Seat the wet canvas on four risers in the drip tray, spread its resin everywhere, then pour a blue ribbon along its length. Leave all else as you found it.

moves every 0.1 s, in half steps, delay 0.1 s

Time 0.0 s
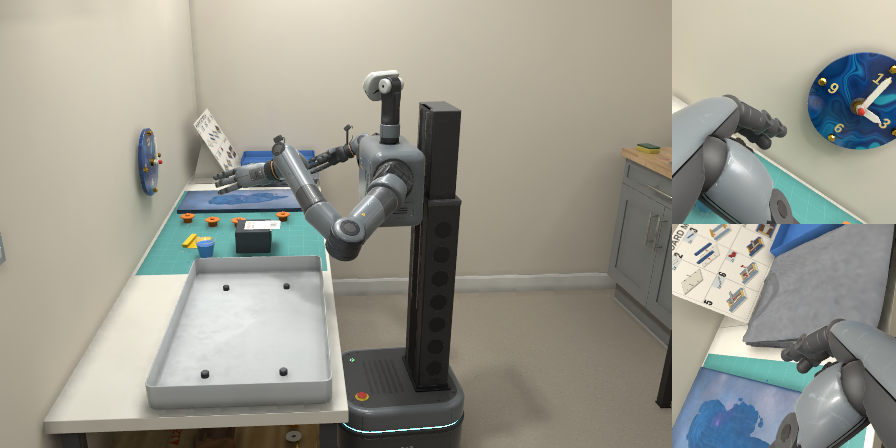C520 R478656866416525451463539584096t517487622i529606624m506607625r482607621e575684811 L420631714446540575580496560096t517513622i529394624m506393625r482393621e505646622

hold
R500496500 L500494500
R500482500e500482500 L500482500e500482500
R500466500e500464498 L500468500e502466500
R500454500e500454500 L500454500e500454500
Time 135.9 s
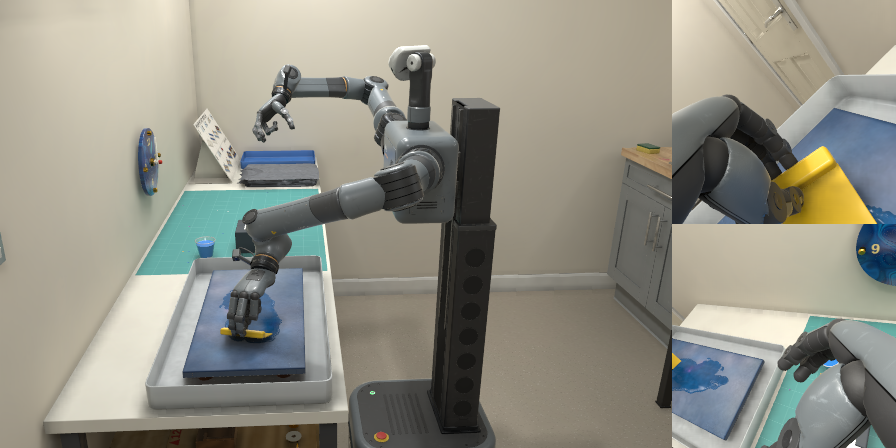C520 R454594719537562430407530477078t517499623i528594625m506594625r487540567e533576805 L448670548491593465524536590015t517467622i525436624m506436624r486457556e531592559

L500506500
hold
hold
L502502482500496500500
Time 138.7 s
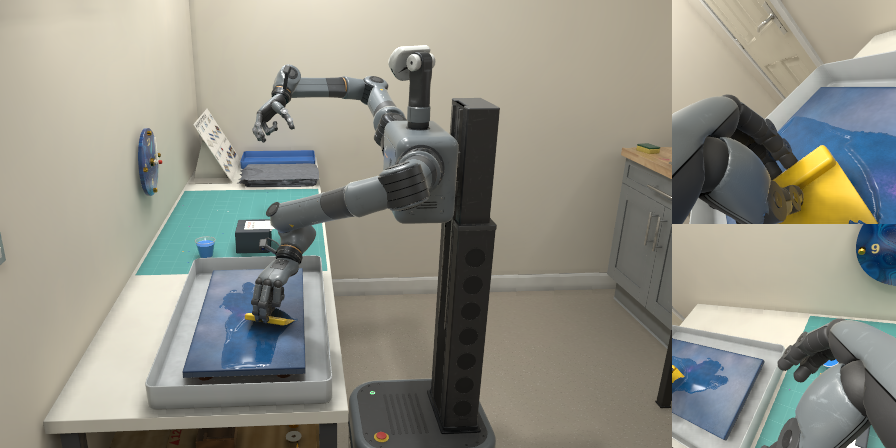C520 R454594719537562430407530477078t517499623i528594625m506594625r487540567e533576805 L460672568487593467532535588015t517466622i525435625m506435625r486457556e535591558

L525502580500496500500
L501502586500482500500
L492502591500476498500
L492502593500472498500
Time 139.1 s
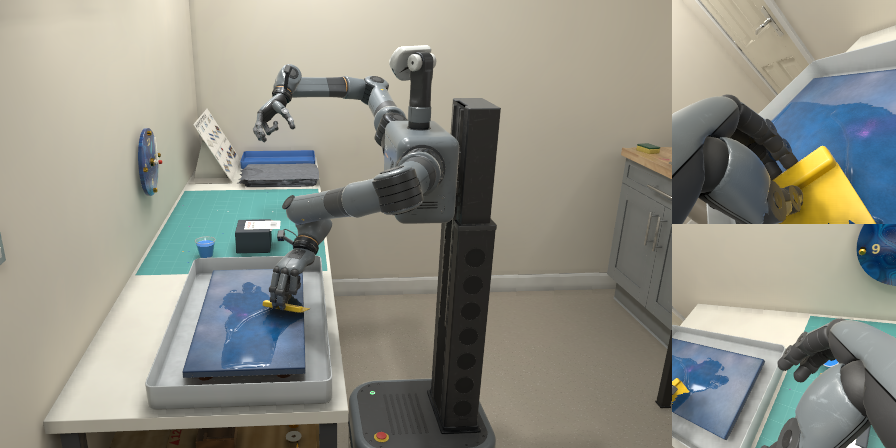C520 R454594719537562430407530477078t517499623i528594625m506594625r487540567e533576805 L467672582486594467533535588015t517466622i525435625m506435625r486457556e528595560

L494502593500472498500
L496500593500474498500
L496496593498476500500
L503498596498480500500
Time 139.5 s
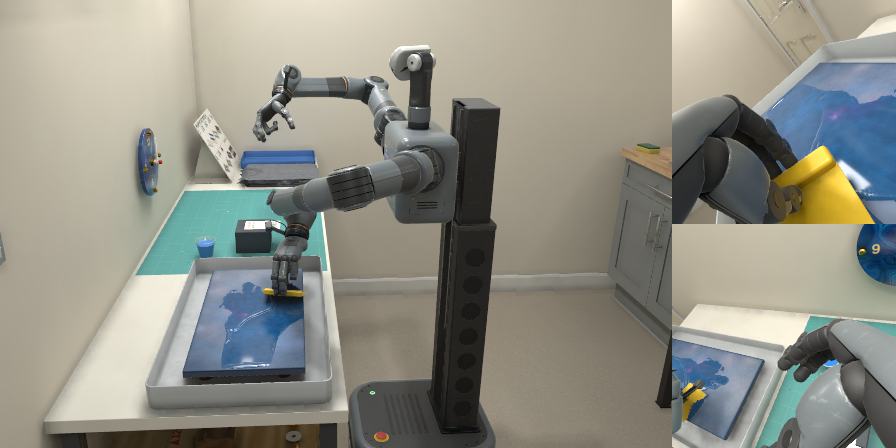C520 R454594719537562430407530478078t517499623i528594625m506594625r487540567e533576805 L465672603495594466513535593015t517466622i525435625m506434625r486457556e504595574

L510500595500484500500
L514500595500488498500
L516500595500488498500
L512500575500492500500
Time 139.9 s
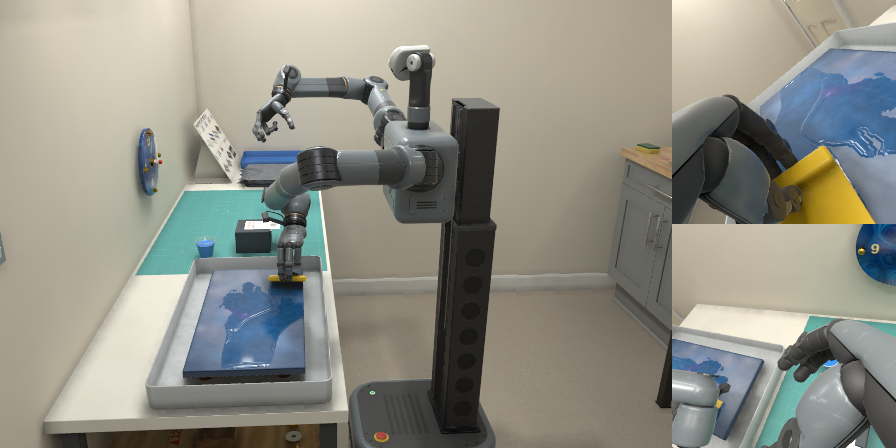C520 R454594719537562430407530478078t517499623i528594625m506594625r487540567e533576805 L466672622499593465502535593015t517466622i525435625m506434625r486457556e487591595

L506500536502496500500
hold
hold
hold
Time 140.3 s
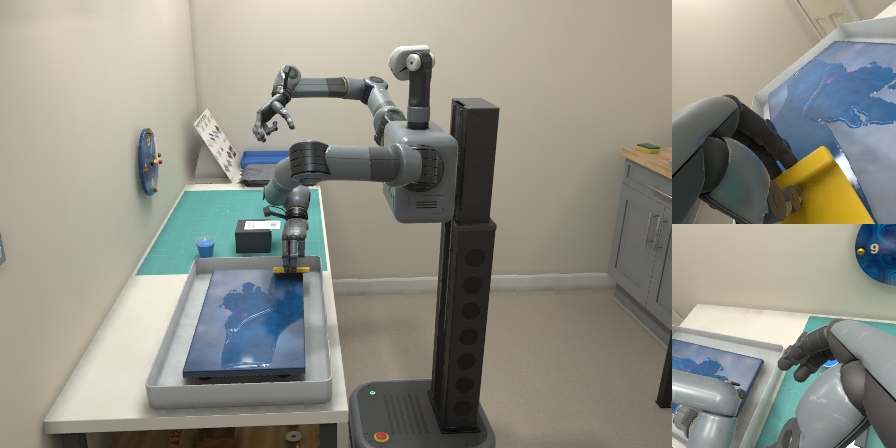C520 R454594720537562430407530477078t517499623i528594625m506594625r487540567e533576805 L468672634500594465497535593015t517466622i525435625m506435625r486457556e483590604

Le499490508
hold
hold
L479500488500508500500
